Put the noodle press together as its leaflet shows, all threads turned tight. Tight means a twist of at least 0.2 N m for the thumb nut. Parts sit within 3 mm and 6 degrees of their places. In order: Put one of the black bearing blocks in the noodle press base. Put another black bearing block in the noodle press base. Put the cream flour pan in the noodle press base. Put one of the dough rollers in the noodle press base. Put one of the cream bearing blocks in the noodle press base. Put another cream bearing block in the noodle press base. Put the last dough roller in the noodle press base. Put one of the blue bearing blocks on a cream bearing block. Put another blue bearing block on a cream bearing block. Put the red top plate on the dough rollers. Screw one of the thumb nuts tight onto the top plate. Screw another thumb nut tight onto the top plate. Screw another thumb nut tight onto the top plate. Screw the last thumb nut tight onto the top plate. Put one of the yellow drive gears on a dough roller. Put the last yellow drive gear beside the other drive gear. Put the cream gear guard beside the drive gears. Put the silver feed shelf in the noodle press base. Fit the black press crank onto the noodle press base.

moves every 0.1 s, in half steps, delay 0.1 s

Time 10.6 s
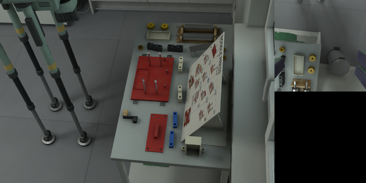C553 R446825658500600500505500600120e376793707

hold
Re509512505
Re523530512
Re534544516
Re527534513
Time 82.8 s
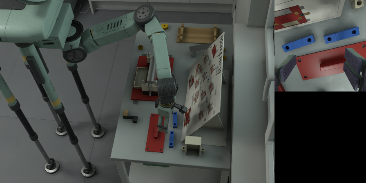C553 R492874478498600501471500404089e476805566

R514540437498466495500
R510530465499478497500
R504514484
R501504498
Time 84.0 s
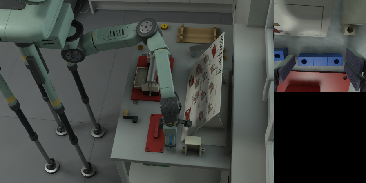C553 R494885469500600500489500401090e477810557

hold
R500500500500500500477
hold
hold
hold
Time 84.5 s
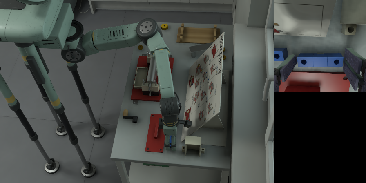C553 R494885469500600500489500401079e477810556

hold
hold
hold
hold
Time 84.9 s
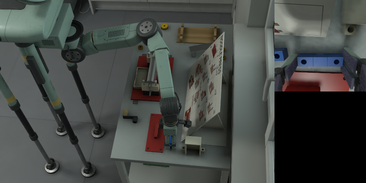C553 R494885469500600500489500401078e477810556

R500492500
R500478500
R500468500
R500464500
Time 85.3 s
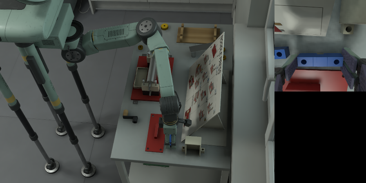C553 R494881469500600500489500401077e477808557

R500474500
hold
R500498500
hold
hold
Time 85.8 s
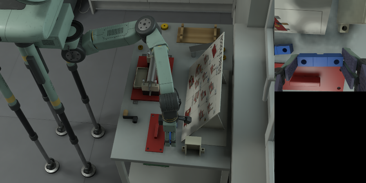C553 R494878469500600500489500401077e477806557

R493490517500512500500
R486480538500528500500
R479466564500546500500
R475460580500558500500
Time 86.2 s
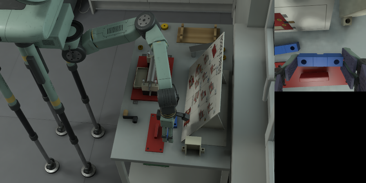C553 R492875475500600500474500403077e476805561

R472458585500562500500
R471456587502564501500
R470456584502564501500
R470454588502566501500
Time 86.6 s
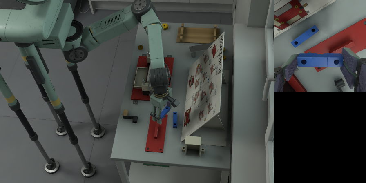C553 R486865493501600500433500426077e473801580

R471456587503564504500e473504583
R470456588503564504500e469510581
R469456586502564501500e467512578
R469458586502564501500
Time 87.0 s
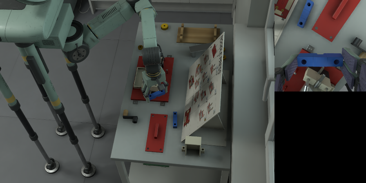C553 R479856512500600499406500466077e467801599

R473468583502562501500
R475484575502556501500
R482504554502540501500
R491518529501522503500
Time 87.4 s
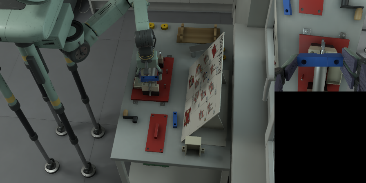C553 R473851530501600499401501511077e457807618

R497516510501510503500
hold
hold
hold
R500504500
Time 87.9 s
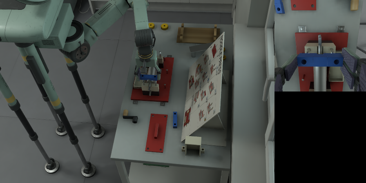C553 R473853531500600500401500515077e457809619

R501508503
R501512503
R500516500
R500532500
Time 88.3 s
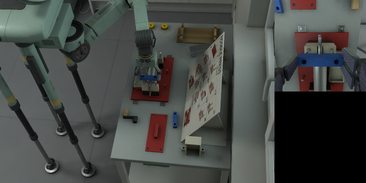C553 R473854532500600500401500515077e457809619

R500544500
R500540500
R500530500
R500514500
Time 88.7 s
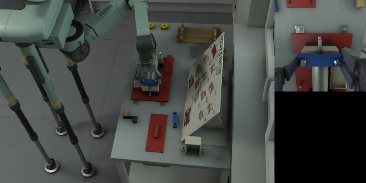C553 R473863531500600500401500515077e458814620

hold
hold
hold
R500500500500500500513
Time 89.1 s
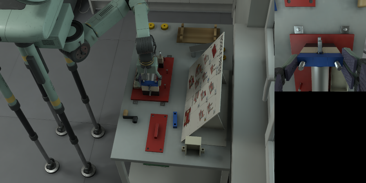C553 R473864531500600500401500515077e457814620

hold
hold
hold
hold
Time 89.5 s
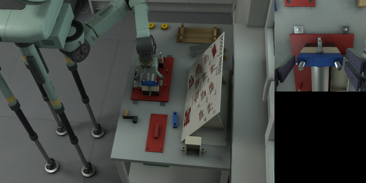C553 R473864531500600500401500515090e457814620

hold
R500490500
R500470500
R503452495500504500500
R508446489500512500500
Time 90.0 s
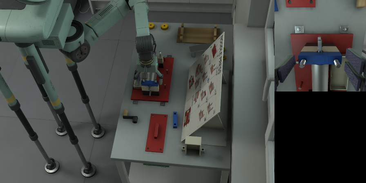C553 R473860531500600500401500516090e457811619

R518458476502530501500
R531476455500550500500e526472453
R543492437500568500500e535480439
R547502430501578498500
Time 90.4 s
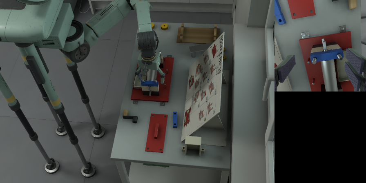C553 R478852524500600500410500543090e463807610

R548522428501580498500
R546546432500576500500
R543566437498570499500
R541576442498564499500
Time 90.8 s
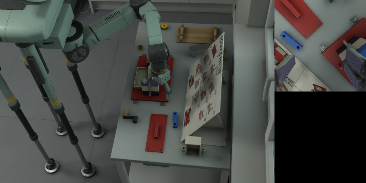C553 R488858509499600501448499585090e473814595

R539578446498562499500
R536576447499560497500
R532568454499552497500
R524552465498538499500
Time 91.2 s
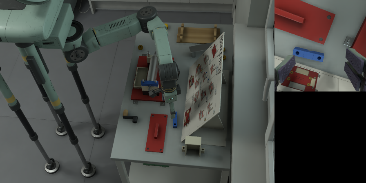C553 R496875497499600501491499600090e477824583

R514532478498524499500
R507514492
hold
hold
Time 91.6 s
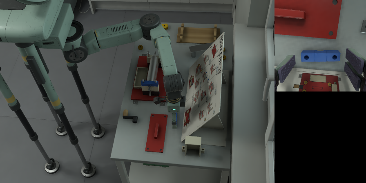C553 R499880493500600501506499600090e478826581

hold
R500512500
R502522501
R502524501
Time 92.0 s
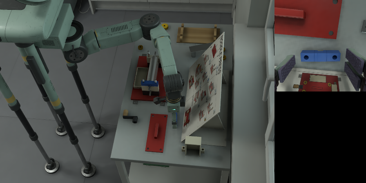C553 R499882494500600500506500600090e478827581

R502520501
R499512502
hold
R500500500
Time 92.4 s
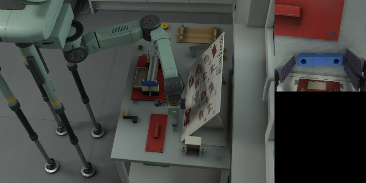C553 R499885494500600500506500600090e478828581

R500500500500498500477
hold
hold
hold
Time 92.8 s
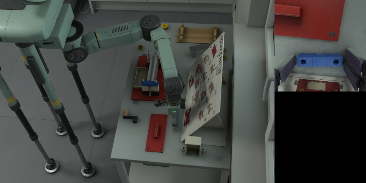C553 R499885494500600500505500600081e478828582

hold
hold
hold
hold
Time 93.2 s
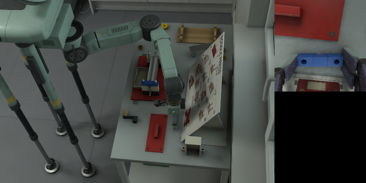C553 R499885494500600500505500600078e478828581

R500498500
R500486500
R500472500
R500464500
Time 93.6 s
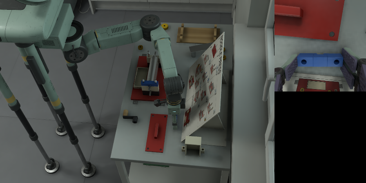C553 R499883494500600500505500600077e478827581

R500468500
R501480498
hold
R500500500
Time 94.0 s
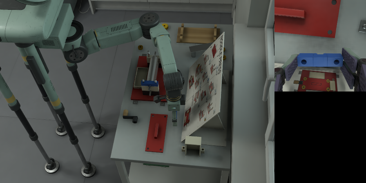C553 R499878494500600500505500600077e478824581

hold
R498498504
R495484518500492500500
R492464536500480500500
